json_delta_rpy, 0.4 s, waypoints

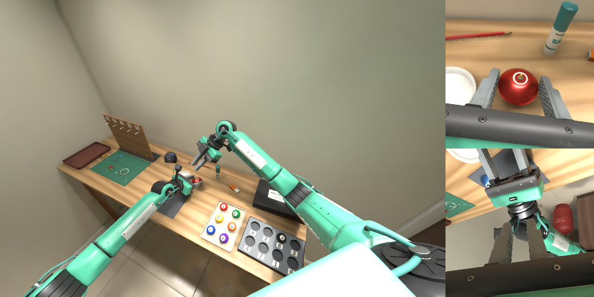R 638 -88 1009, 0 68 -74, -95 -22 -20, 20. L 695 -86 847, 46 -72 -51, -85 -52 -3, 54. Camera 137 -30 1506, 73 -26 -63, -34 -94 0

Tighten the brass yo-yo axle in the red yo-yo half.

{"right": {"position": {"x": -0.9, "y": -0.7, "z": -0.1}}, "left": {"position": {"x": 4.4, "y": -4.9, "z": -27.5}, "rotation": {"roll": -2.9, "pitch": 0.1, "yaw": 0.1}, "grip": 0.41}}
